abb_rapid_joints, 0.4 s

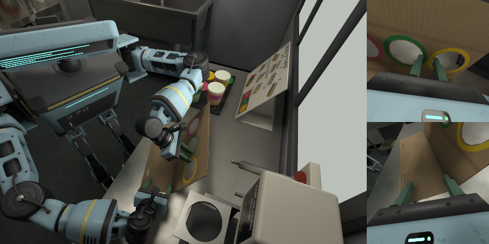R joints 110 13 -93 55 -35 75 -95, 541 35 17, -47 73 -50, 84 54 0, 75. L joints 134 26 -104 109 -117 101 -58, 563 166 109, 51 43 -75, 65 -76 0, 27. Torso joints 329. Base. Camera 801 -117 751, -45 46 -77, 69 73 3
T_ROB_R: MoveAbsJ [109.9,13.2,-93.4,55.2,-34.9,75.1,-95.4], vmax, fine, tool0;
T_ROB_R: g_MoveTo 75.0;
T_ROB_L: MoveAbsJ [134.4,25.7,-103.5,109.1,-117.4,101.5,-58.4], vmax, fine, tool0;
T_ROB_L: g_MoveTo 27.4;
Set_torso [328.6];
Set_base [0.0,0.0,0.0];

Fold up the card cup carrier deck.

T_ROB_R: MoveAbsJ [109.2,13.0,-94.6,55.0,-36.6,74.0,-95.9], vmax, fine, tool0;
T_ROB_L: MoveAbsJ [141.9,14.4,-113.9,114.5,-118.3,107.2,-43.6], vmax, fine, tool0;
T_ROB_L: g_MoveTo 0.0;
Set_base [-0.1,0.0,0.0];
